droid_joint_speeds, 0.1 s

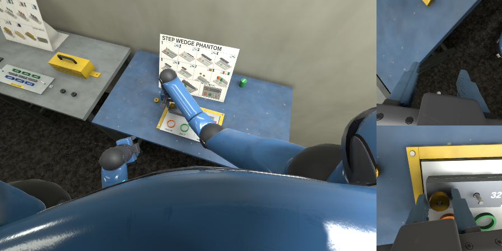R joints -27 30 67 1 -98 43, 556 26 68, 0 1 -100, -28 -96 -1, 39. L joints 0 -34 141 0 -79 -83, 329 216 123, 47 0 -88, -88 -13 -47, 61. Torso joints 768. Base. Head -7 66. Camera 90 -7 821, 41 -5 -91, -12 -99 0

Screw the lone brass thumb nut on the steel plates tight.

[-0.01, -0.01, 0.03, 0.00, -0.02, -1.99, 0.59, 0.00, 0.00, 0.00, 0.00, 0.00, 0.00, 0.35, 0.000, 0.000, 0.000, 0.00, 0.00, 0.00]
